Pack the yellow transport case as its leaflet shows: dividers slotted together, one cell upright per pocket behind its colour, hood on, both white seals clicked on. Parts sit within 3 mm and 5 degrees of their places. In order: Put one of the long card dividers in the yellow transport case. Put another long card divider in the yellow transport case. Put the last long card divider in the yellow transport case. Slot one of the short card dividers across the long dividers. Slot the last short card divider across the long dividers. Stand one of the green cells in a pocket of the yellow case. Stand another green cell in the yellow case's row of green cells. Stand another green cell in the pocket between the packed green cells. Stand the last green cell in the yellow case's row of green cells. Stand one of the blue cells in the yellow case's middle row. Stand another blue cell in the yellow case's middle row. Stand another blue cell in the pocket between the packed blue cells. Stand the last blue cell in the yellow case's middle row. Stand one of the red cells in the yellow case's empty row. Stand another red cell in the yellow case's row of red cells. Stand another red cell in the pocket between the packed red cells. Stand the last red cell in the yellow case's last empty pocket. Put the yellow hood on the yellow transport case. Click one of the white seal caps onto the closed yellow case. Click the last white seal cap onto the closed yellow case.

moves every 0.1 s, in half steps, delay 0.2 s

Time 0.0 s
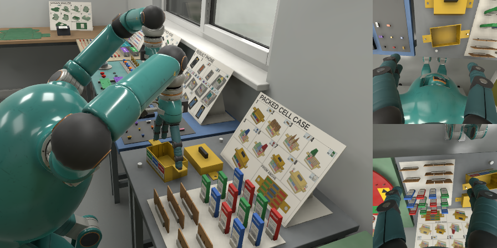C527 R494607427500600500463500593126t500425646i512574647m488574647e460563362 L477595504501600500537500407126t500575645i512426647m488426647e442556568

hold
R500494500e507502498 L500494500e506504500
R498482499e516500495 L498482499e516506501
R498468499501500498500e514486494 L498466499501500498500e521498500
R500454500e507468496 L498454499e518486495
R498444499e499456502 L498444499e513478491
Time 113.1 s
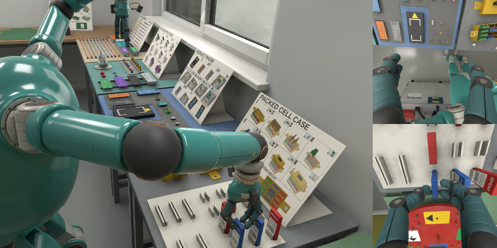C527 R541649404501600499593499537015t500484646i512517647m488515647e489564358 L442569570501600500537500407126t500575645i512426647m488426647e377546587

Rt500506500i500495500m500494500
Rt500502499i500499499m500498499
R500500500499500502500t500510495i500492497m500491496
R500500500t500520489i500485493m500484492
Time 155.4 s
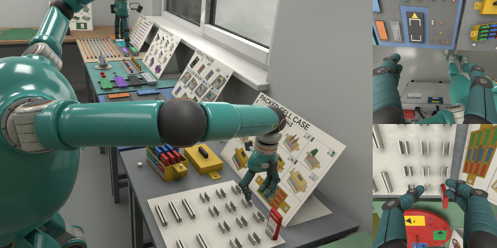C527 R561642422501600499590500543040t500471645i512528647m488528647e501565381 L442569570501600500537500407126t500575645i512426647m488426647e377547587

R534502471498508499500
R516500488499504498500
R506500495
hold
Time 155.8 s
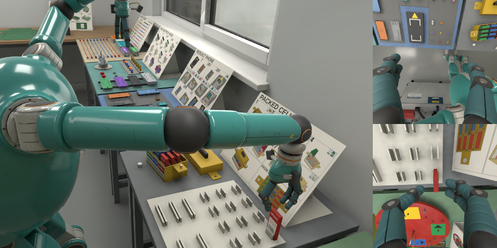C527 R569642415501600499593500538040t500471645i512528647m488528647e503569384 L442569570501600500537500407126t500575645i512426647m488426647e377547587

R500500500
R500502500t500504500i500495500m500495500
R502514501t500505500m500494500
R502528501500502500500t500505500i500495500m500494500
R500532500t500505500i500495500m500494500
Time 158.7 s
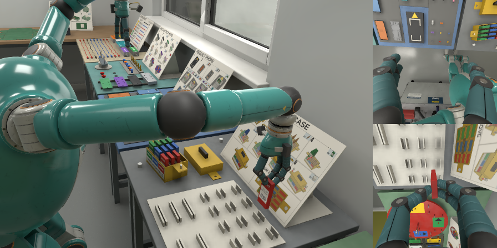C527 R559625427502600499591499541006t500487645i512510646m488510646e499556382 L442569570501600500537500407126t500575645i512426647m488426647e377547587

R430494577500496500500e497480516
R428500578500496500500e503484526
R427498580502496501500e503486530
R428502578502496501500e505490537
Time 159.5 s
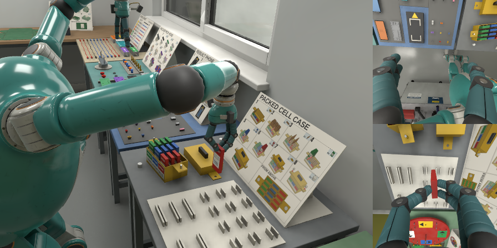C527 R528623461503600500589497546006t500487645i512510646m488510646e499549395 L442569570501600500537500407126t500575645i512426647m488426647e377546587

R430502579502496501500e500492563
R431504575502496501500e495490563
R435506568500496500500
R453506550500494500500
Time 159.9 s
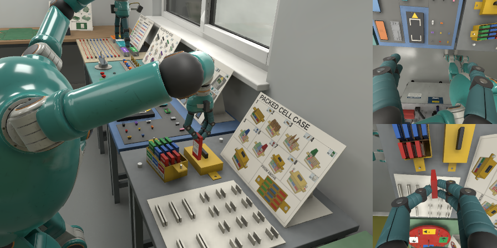C527 R512623479503600500587497549006t500487645i512510646m488510646e499547409 L442569570501600500537500407126t500575645i512426647m488426647e377546587

R471508533500494500500
R486504517
hold
R501500498502500499500
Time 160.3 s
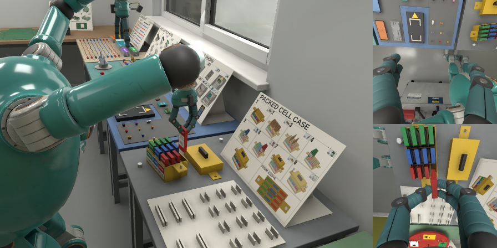C527 R503625489503600500585497552006t500487645i512510646m488510646e498547417 L442569570501600500537500407126t500575645i512426647m488426647e377546587

hold
R501500498500500500500
R502502501
R503514503
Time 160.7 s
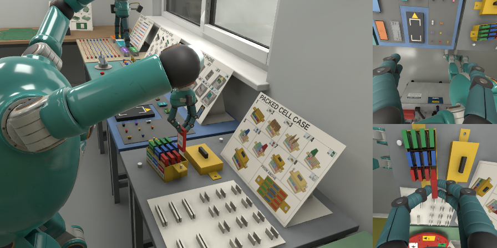C527 R503625489504600501585496552006t500487645i512510646m488510646e498547416 L442569570501600500537500407126t500575645i512426647m488426647e377546587

R503526505500498500500
R501536502
R501542502
R500540500e505514506
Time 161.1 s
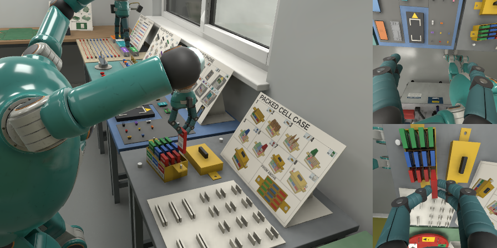C527 R503629489504600500585497553006t500487645i512510646m488510646e499550417 L442569570501600500537500407126t500575645i512426647m488426647e377546587

R500534500e501508509
R499536498
R499542498
R499542498
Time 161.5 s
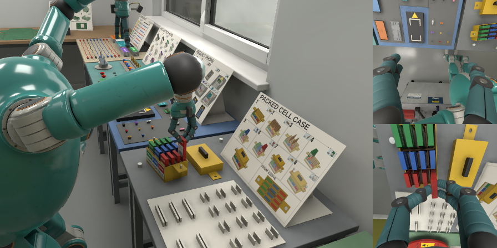C527 R503637489504600501585497553006t500487645i512510646m488510646e500553419 L442569570501600500537500407126t500575645i512426647m488426647e377546587

R500528500
R500514500
Rt500523488i500481490
hold
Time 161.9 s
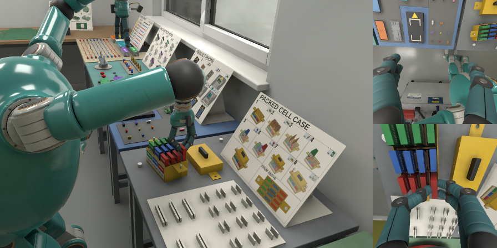C527 R503644489504600501585497553006t500487645i512510646m488510646e501556420 L442569570501600500537500407126t500575645i512426647m488426647e377547587

hold
R500500500t500512495i500490496m500490496
Rt500501500i500500501m500499500
R500502500t500499500i500501500m500501500
R500500500t500498500i500502500m500503500
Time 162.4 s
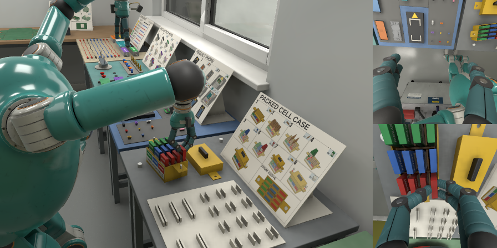C527 R503645489504600501585497553007t500487645i512511646m488510647e501557420 L442569570501600500537500407126t500575645i512426647m488426647e377546587

R500496500t500497499i500503499m500503499
R500488500t500492499i500510499m500510499
R500482500t500488500i500512500m500512500
R500478500t500492500
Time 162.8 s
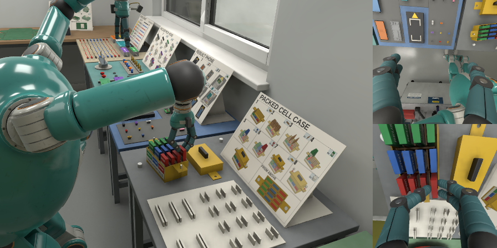C527 R503645489504600501585497553012t500484645i512513647m488513647e501557420 L442569570501600500537500407126t500575645i512426647m488426647e377546587

R498476499
R498472499t500499501
R500470500
R500472500
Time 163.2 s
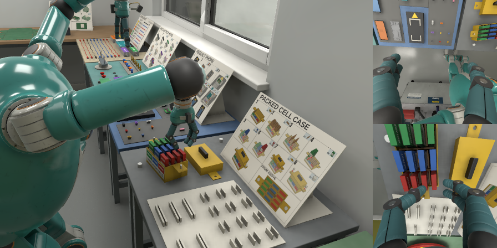C527 R503640489504600501585496553033t500474645i512524647m488524647e500554419 L442569570501600500537500407126t500575645i512426647m488426647e377546587

R500484500
hold
hold
R512500510500502500500t500497500i500503500m500503500
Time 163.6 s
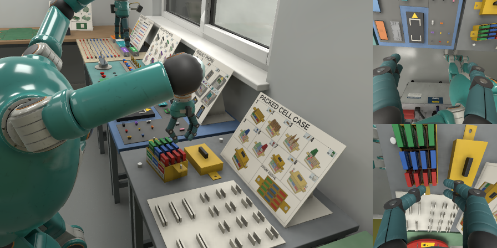C527 R503635489504600501585496553034t500474646i512525647m488525647e500552418 L442569570501600500537500407126t500575645i512426647m488426647e377546587

R526502523e498506520
R545506537499504502500i500503500e497514539
R558512549499506502500
R565526555499508502500
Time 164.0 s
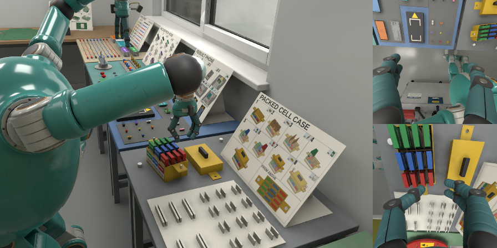C527 R507635492504600501585497552038t500471646i512527647m488527647e499554422 L442569570501600500537500407126t500575645i512426647m488426647e377547587

R563540555499508502500
R552556543499508502500
R537566530500510500500
R520556517
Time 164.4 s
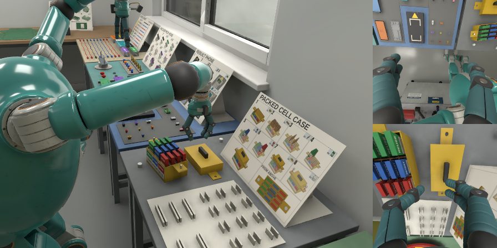C527 R519640502501600499588499548040t500471646i512528647m488528647e499563433 L442569570501600500537500407126t500575645i512426647m488426647e377547587

R508540507500504500500
R501520502
hold
R500500500501500498500
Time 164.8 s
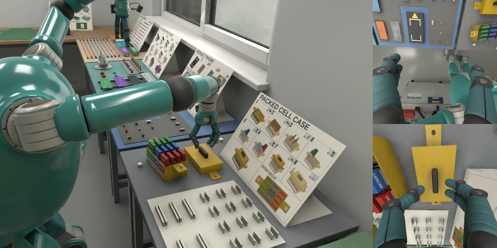C527 R525652507500600499590500543040t500471646i512528647m488528647e497574441 L442569570501600500537500407126t500575645i512426647m488426647e377547587

hold
R500502500t500505500i500495500m500495500
R502516501t500506500
R502530501t500506500i500495500m500495500e498512508
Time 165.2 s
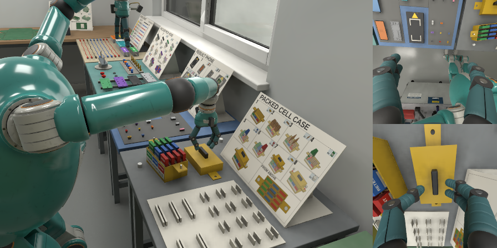C527 R525653507501600499590500543040t500471646i512528647m488528647e497574440 L442569570501600500537500407126t500575645i512426647m488426647e377547587

R500534500t500506500i500494500m500495500
R500526500t500506500i500495500m500495500
R500516500t500506500i500494500m500495500
Rt500506500i500494500m500495500
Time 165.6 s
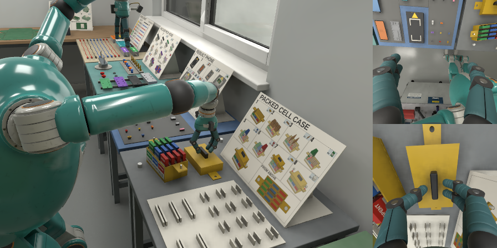C527 R525658507501600499590500543026t500479646i512521647m488521647e497577442 L442569570501600500537500407126t500575645i512426647m488426647e377547587

Rt500506500i500494500m500495500
Rt500506500i500494500m500495500
Rt500501500i500494500m500494500
Ri500499500m500494500
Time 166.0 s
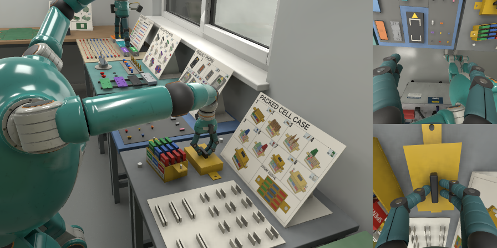C527 R525660507501600499590500543014t500484646i512515647m488516647e497577442 L442569570501600500537500407126t500575645i512426647m488426647e377547587

Rt500508497i500495498m500496498
Rt500521491i500486494m500488495
Rt500531483i500478489m500480490
Rt500532480i500476487m500477488
Rt500531481i500475487m500476488
R502498501
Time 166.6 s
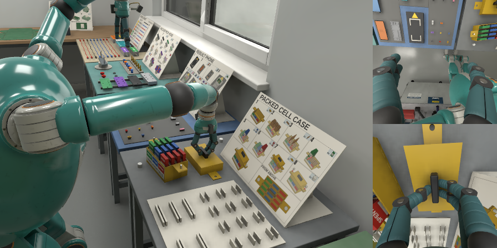C527 R525660507501600499590500543008t500488646i512513647m488513647e497577442 L442569570501600500537500407126t500575645i512426647m488426647e377547587

R500486500
R500470500
R498450499
R494434498501496498500
R483418495501492498500e501442477
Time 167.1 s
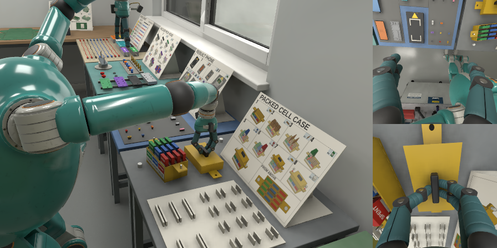C527 R525657507501600499590499543007t500488645i512512647m488513647e497576441 L442569570501600500537500407126t500575645i512426647m488426647e377547587

R470412489501490498500e501432471
R451422483501490498500e501434463
R439446479501490498500e501446463
R447468482501492498500e499460468
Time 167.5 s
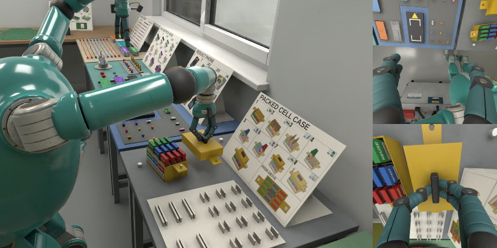C527 R520638505503600500588497548007t500488645i512513647m488513647e498561434 L442569570501600500537500407126t500575645i512426647m488426647e377547587

R460488486500496500500e500478481
R479498494
hold
hold
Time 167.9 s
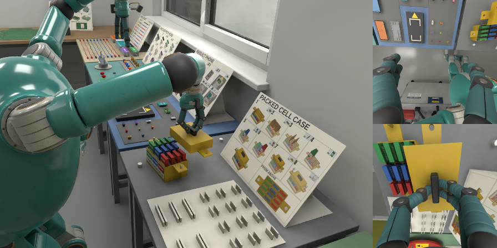C527 R510633502504600501585496552007t500488645i512512647m488513647e498555430 L442569570501600500537500407126t500575645i512426647m488426647e377546587

R483498495
R464498487499498502500
R445498481
R432500477499500504500
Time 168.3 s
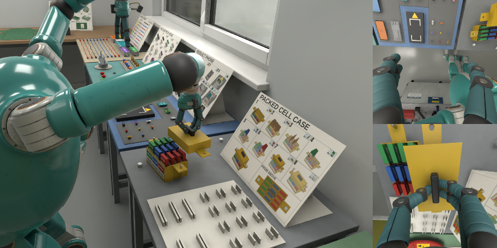C527 R507633501504600500585497552007t500488645i512512647m488513647e498554428 L442569570501600500537500407126t500575645i512426647m488426647e377546587

R432500475e496478486
R443502481e494478494
R464508487499500502500
R483516493
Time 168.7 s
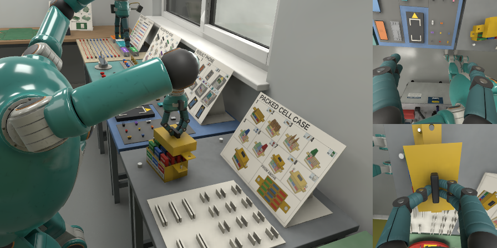C527 R493633496502600500585498552007t500488645i512512647m488513647e497550426 L442569570501600500537500407126t500575645i512426647m488426647e377547587

R496520499
R498522499
R500512500
R500502500
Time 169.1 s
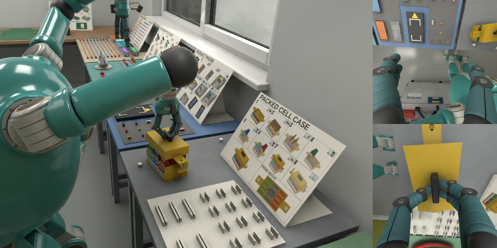C527 R489637495501600500585499552007t500488645i512512647m488513647e497551426 L442569570501600500537500407126t500575645i512426647m488426647e377547587

hold
hold
R500504500
R500508500
R500512500
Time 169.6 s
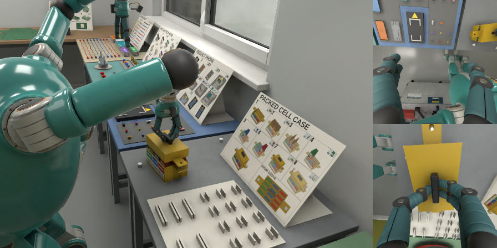C527 R489639495501600500585499552007t500488645i512512647m488513647e498552426 L442569570501600500537500407126t500575645i512426647m488426647e377547587

R502512501
R500514500
R500514500
hold
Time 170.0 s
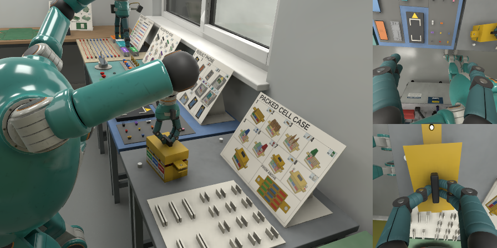C527 R490641495501600500585499552007t500488645i512512647m488513647e498554427 L442569570501600500537500407126t500575645i512426647m488426647e377547587

Rt500530482m500475487
hold
hold
R500502500t500516493i500487495m500487495
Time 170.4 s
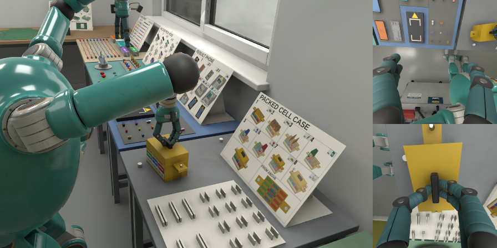C527 R490643495501600500585499552007t500488645i512512647m488512647e499555427 L442569570501600500537500407126t500575645i512426647m488426647e377547587

Rt500501500i500499500m500499500
R500502500498500499500t500499500i500501500m500502500
Rt500498500i500503500m500503500
R500498500t500497499i500504499m500503499
R500492500t500492500i500508500m500507500
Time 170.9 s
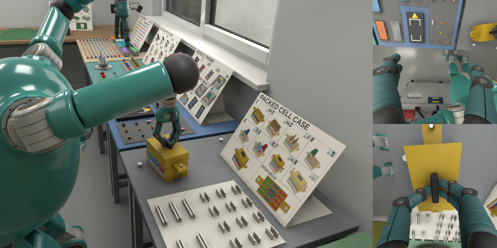C527 R490643495501600499585499552011t500486646i512514647m488514647e498555427 L442569570501600500537500407126t500575645i512426647m488426647e377547587

R500484500t500485499i500513500m500513500
R500478500t500488500m500511500
R498476499500494500500i500507500
R498476499500486500500
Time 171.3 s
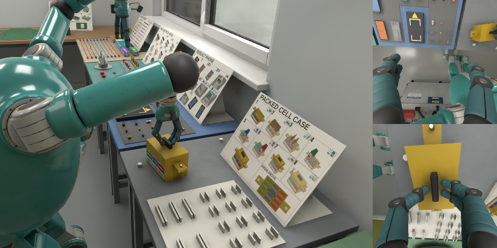C527 R490642495501600499585499552026t500478646i512521647m488521647e498554427 L442569570501600500537500407126t500575645i512426647m488426647e377547587

R496470499500478500500e495484494
R492462500500472500500e494480492
R483458501499468502500e494480494
R477464499499466502500
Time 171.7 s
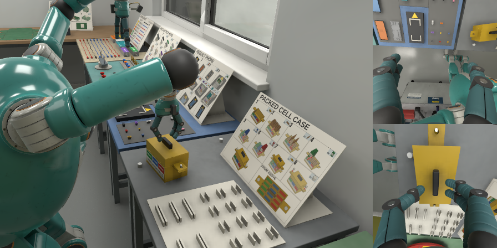C527 R489636495501600499580499560040t500471646i512528647m488528647e498551426 L442569570501600500537500407126t500575645i512426647m488426647e377547587

R469474499500464500500
R465476500500464500500
R458486500500464500500
R456494499500464500500
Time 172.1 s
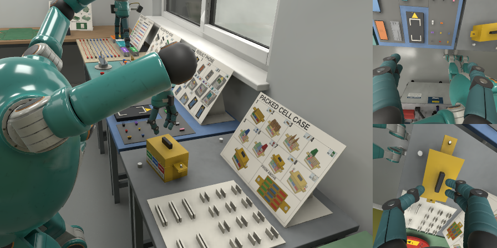C527 R484628495501600500562500579040t500471646i512528647m488528647e496548424 L442569570501600500537500407126t500575645i512426647m488426647e377547587

R461500498498464499500
R469506499498466501500e496500511
R475514501499466502500
R477520501500464500500
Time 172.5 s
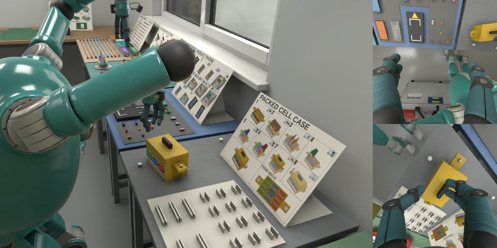C527 R475626495502600499538500593040t500471646i512528647m488528647e496547426 L442569570501600500537500407126t500575645i512426647m488426647e377547587

R477526499500464500500
R481528500500466500500
R484536499500466500500
R484542499500464500500
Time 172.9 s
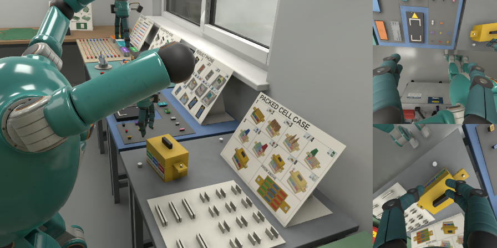C527 R469631495501600499508500600040t500471646i512528647m488528647e496550429 L442569570501600500537500407126t500575645i512426647m488426647e377547587

R485548500499464502500e504526516
R489552501500464500500
R492560500500464500500
R494564500500466500500
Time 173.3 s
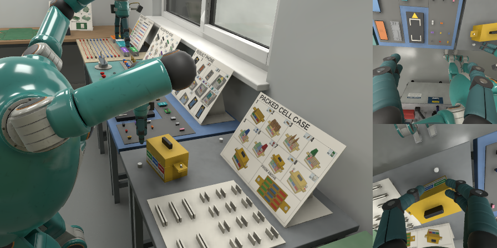C527 R466640495501600499481501598040t500471646i512528647m488528647e497556433 L442569570501600500537500407126t500575645i512426647m488426647e377546587

R496566501500468500500
R498566499500470500500
R498552501500476500500e500528513
R500534500500484500500
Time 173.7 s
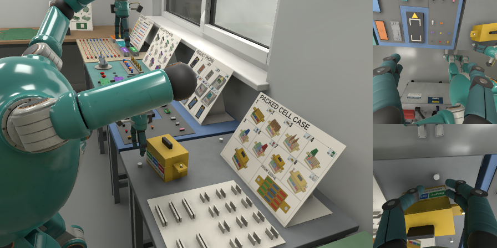C527 R465655495501600499457501590040t500471646i512528647m488528647e498567436 L442569570501600500537500407126t500575645i512426647m488426647e377547587

R500516500
hold
R500500500
hold
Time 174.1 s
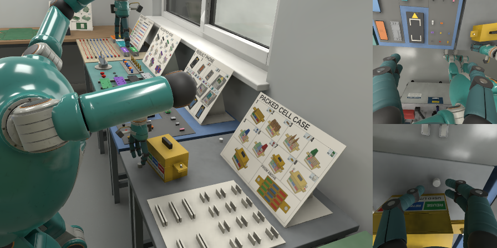C527 R464661495501600499448501585040t500471646i512528647m488528647e498569437 L442569570501600500537500407126t500575645i512426647m488426647e377546587

R500502500t500505500i500495500m500496500
R499516502t500512500i500487500m500488500
R499528504t500512500
R499532504t500513500i500487500m500488500
R499528502t500504499i500496499m500497499
